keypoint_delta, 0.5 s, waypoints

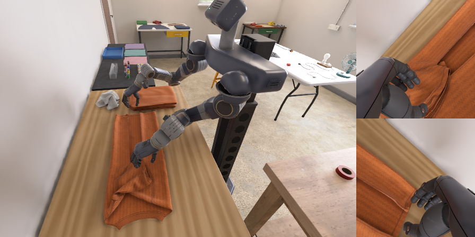R -266 605 885, 0 100 0, -96 0 -26, 37, tips 15 21 125, 21 73 126, 4 73 125, -13 73 122, -28 75 109. L -116 601 459, 0 100 0, 100 0 -2, 37, tips 15 -21 124, 21 -73 125, 4 -73 125, -12 -74 122, -27 -75 110. Base. Camera 1507, 2 62 78, 100 -4 0

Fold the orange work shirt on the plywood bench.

R573501520492500524507499476t500499500i500501500m500501500r500501500l500501500 L379476653502501483498501517t500501500i500499500m500499500r500499500l500499500 B500500500
